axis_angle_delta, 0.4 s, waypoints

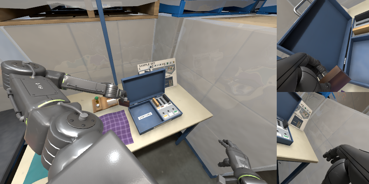R 447 -141 1004, 37 11 -92, 87 31 39, 81, tips 13 -10 103, 18 89 104, 3 90 105, -11 90 102, -24 88 86. L 353 431 990, 0 1 -100, -89 -46 0, 11, tips 13 -28 104, 20 -52 105, 5 -52 105, -9 -35 47, -18 -35 43. Base. Head 43 44. Camera 110 57 1494, 52 49 -70, 69 -73 0

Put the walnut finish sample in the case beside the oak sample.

right position: 0.1 0.0 0.0; thumb: 0.0 0.0 0.0; ring: 0.0 0.0 0.0; little: 0.0 0.0 0.0
left position: 13.3 -8.5 -0.8; rotation: -0.02 0.00 -1.00 28.0; gripper: 0.0; thumb: 0.2 -1.7 -0.7; index: -0.1 0.9 -0.3; middle: 0.0 0.9 -0.4; ring: 0.0 0.0 0.0; little: 0.0 0.0 0.0
base: 0.0 0.0 0.0
